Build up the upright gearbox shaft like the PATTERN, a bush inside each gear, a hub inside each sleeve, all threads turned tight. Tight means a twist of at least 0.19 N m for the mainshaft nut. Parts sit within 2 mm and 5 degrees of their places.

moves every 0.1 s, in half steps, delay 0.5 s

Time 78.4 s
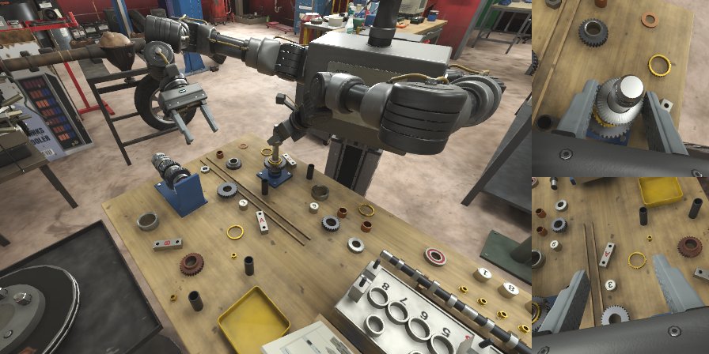C542 R460586385550566444426500433064e430550488 L508618425452575545568500573045e560547337

hold
L500500500500500500500
hold
hold
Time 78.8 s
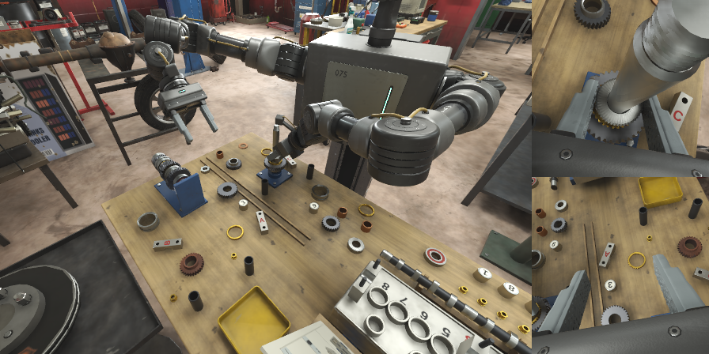C542 R460586385550566444426500433064e430550488 L508632425452575545568500573045e559563336

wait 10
R477504490500500500511 L500500500500500500514
R448508480
R415512469 L503500497
R393512460 L510498492499500499500
R385516454500498500500 L522494482
R385526454 L537488463
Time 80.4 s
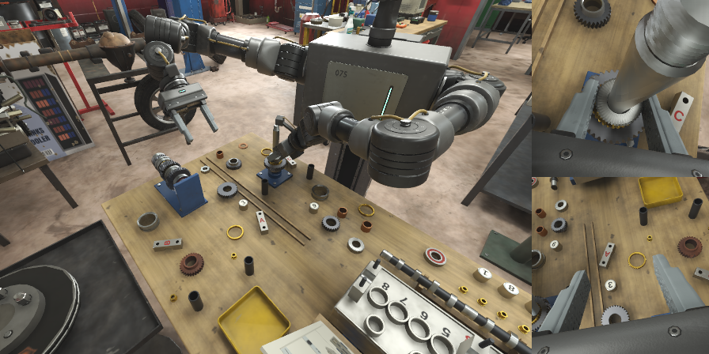C542 R460586385550566444426500433064e430550488 L508632425451575545568500573045e559563336

R403554458501498501500 L550478421
R426584462 L543468393
R439610472 L518470379
R447624481499498501500 L494472376e603478432
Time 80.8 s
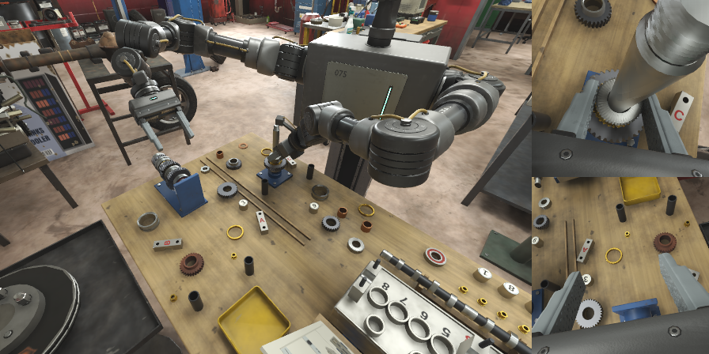C542 R444588379551565444426500433075e429548480 L508632425451575545568500574044e559563335

R454632488 L483476385
R463626488 L487478401
R473614489500500500500 L492482425
R478598491 L496488448
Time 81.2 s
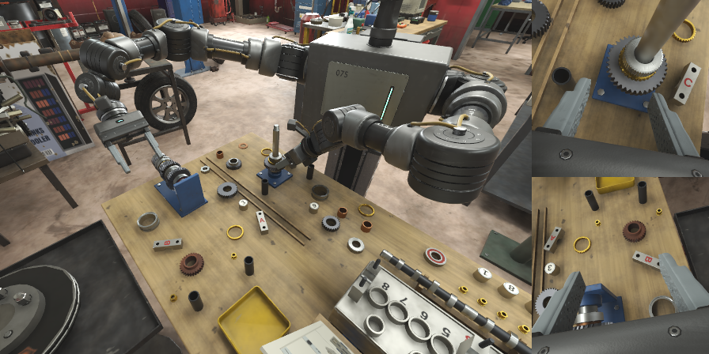C542 R422602370552566446428501431075e429548462 L516627408451575544568501574059e571560324

R487576496 L497496476
R494554500 L498498493
R500528500
hold
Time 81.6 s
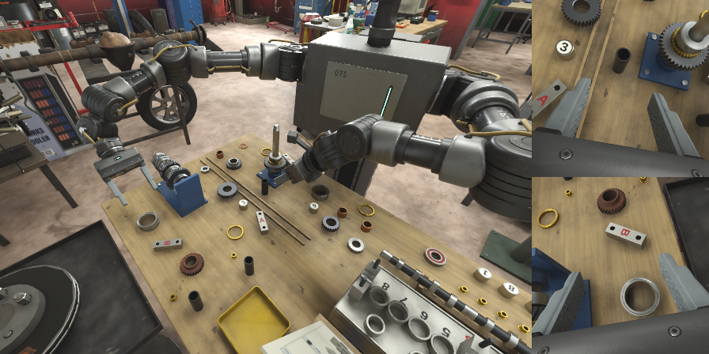C542 R412628367553565446428500430075e429561448 L514622385452575544568500573059e590556313

hold
hold
hold
R501522499
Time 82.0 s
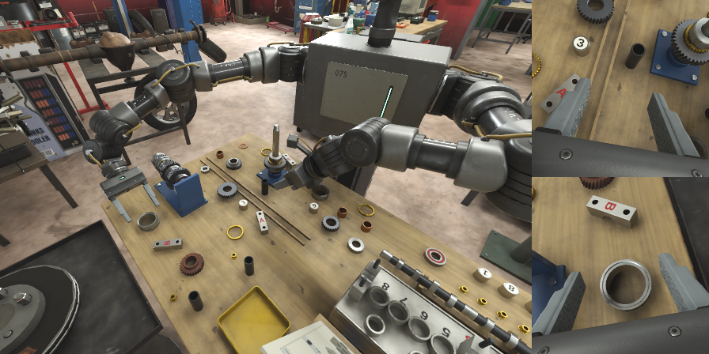C542 R410643366553565446429500430075e431572440 L513621380452575544568500573059e594555311

R504542498
R504550498
R500540497
R500524500
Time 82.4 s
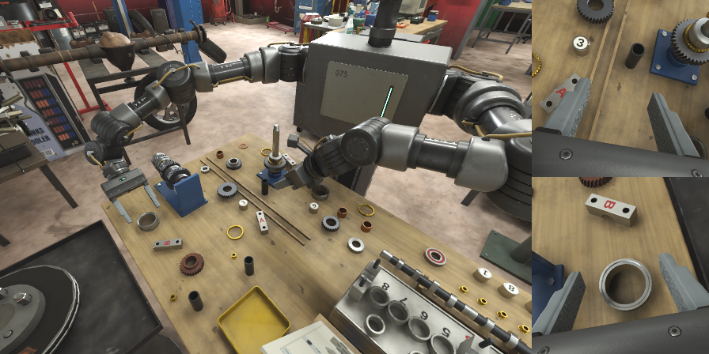C542 R410643366553565446428500430075e431573440 L513621380452575544568500573059e594555311

hold
hold
R500500500500500500473
hold
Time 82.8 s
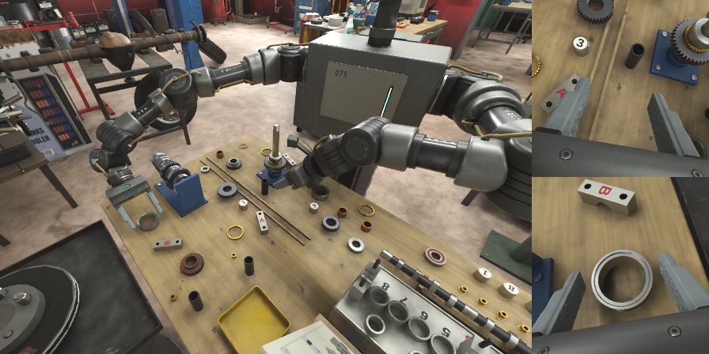C542 R411651366553565446429500430075e432578438 L513621380452576544568500573059e594555311

hold
hold
hold
hold
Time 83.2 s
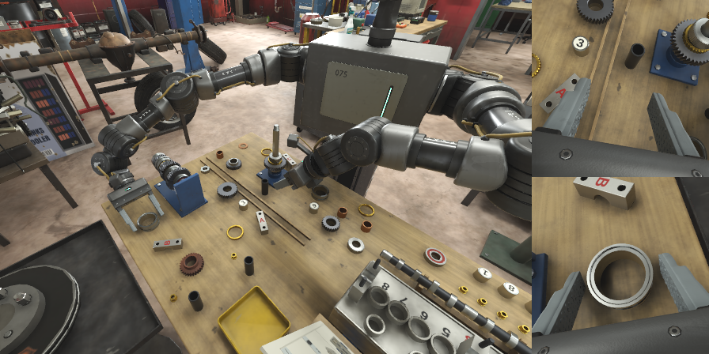C542 R411653366553565446428500430075e433580437 L513621380452576544568500573059e594555311

hold
hold
hold
R501498501
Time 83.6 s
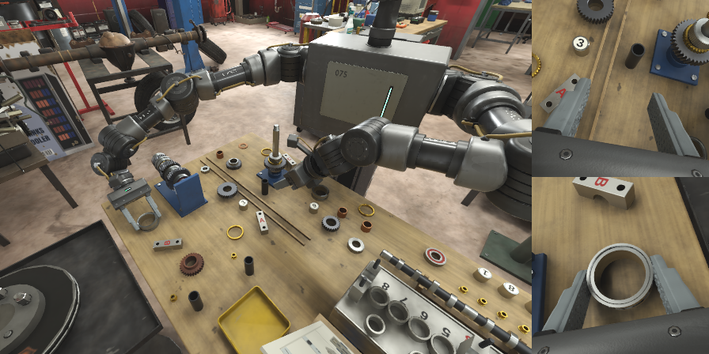C542 R411653366553565446429500430059e433580437 L513621380452575544568500573059e594555311

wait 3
R501474499
R501446499
R503412500500504500500
R508392497500508500500
R529390480500512500500
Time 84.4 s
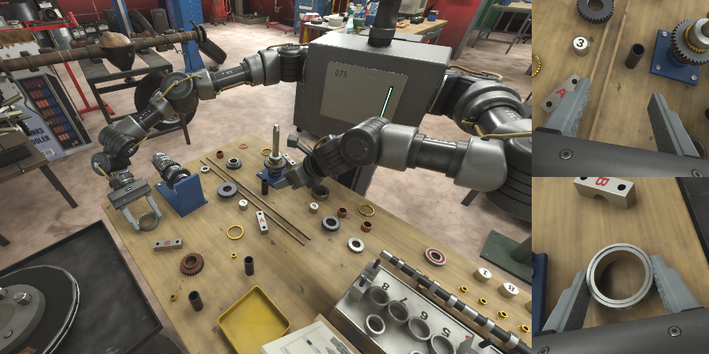C542 R411653366553565446429500430059e433580437 L513621380452576544568500573059e594555311

R556402465500518500500
R579420467500524500500
R591430480500532500500
R596436504500538500500
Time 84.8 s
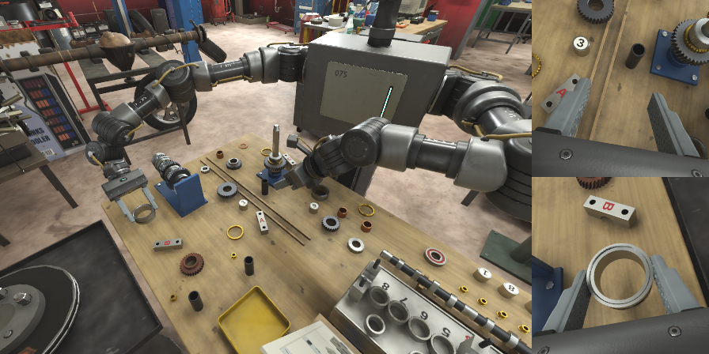C542 R411640365552566445427500432059e431573442 L513621380452575544568500573059e594555311

R597436521499544499500
R581438533499540499500
R561444537499530499500
R545458530499518499500
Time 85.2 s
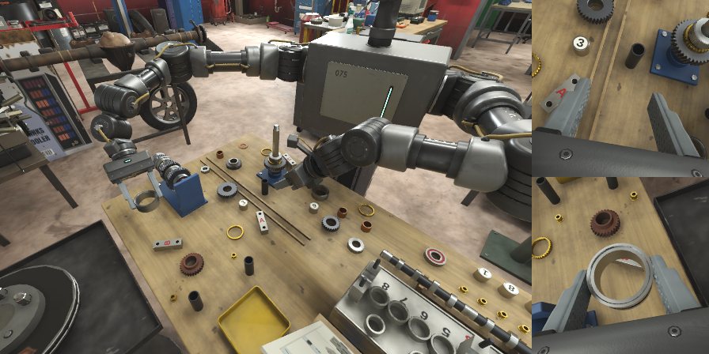C542 R424621359542566438418500443059e428562456 L513621380452575544568500573059e594555311

R536476522
R520490513
hold
hold
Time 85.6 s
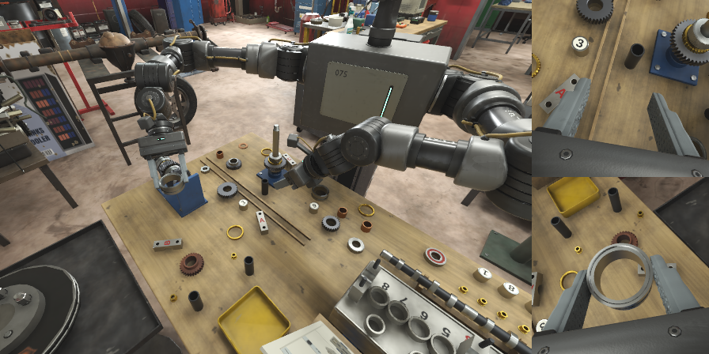C542 R441608364522566428405499470059e427562475 L513621380452575544568500573059e594555311

R501498499
hold
R500496500 L501498501
R500486500e500482500 L501488501e500484500
